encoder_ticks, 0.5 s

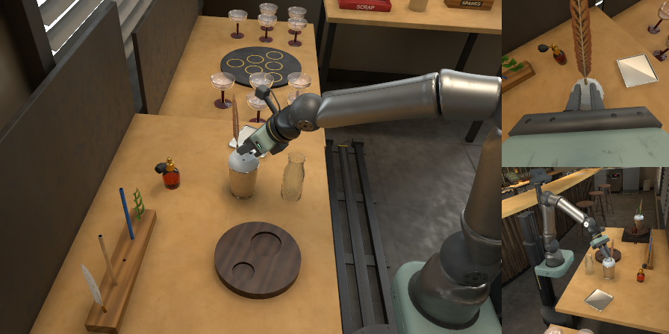R joints 5 3 -14 113 -17 23 25, 544 -208 1013, 57 -34 -74, -51 -86 0, 16. Torso joints 376. Base. Camera 504 571 1653, 2 -74 -67, -100 -7 4
2110,2085,1884,3334,1852,2314,2328,16,376,0,0,2048

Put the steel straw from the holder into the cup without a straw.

2037,2041,1951,3341,1826,2361,2360,19,376,0,0,2048
